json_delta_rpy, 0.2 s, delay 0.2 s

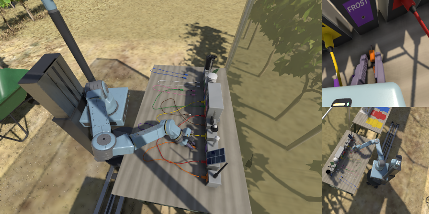R 625 -300 14, 70 -33 -63, -41 -91 1, 18. Camera 492 -643 812, -4 63 -77, 100 0 -6

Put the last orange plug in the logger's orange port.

{"arm": {"position": {"x": 0.0, "y": 0.1, "z": 0.0}, "grip": 0.01}}
